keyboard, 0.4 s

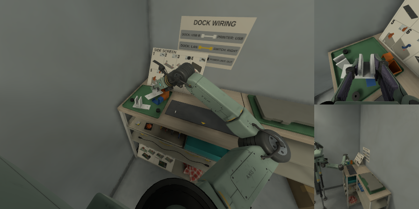R -8 353 547, -47 65 61, 79 0 61, 32. Base. Head 23 42. Camera 1345, 0 68 74, 100 0 0

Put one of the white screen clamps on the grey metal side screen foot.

> d81 f3 s27 q17 x13
